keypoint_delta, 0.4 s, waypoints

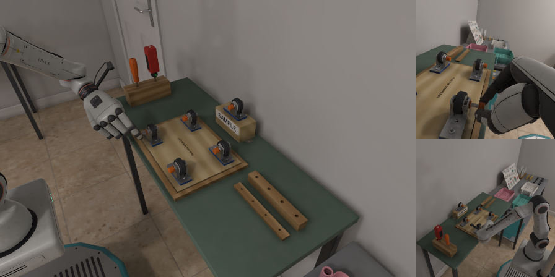R -264 598 787, 54 84 -2, 39 -26 -88, 0, tips 22 53 176, 23 85 178, 9 64 89, -14 61 79, -31 59 72. Base. Camera 665, -2 62 78, 100 3 0

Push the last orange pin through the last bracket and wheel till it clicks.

R519499511501499498498502505t503526490i504473489m500499501r500500500l501500501 B500500500
